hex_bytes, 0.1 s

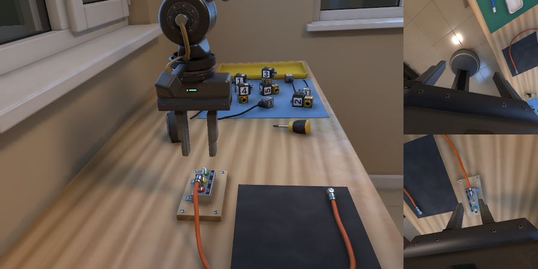R -20 257 531, 0 100 0, -99 0 16, 34. L 346 64 181, 0 100 0, -60 0 80, 110. Camera 370, -3 40 91, 100 6 0

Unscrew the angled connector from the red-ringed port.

80A81C87D7FF8007E3BEA800800800800800800000
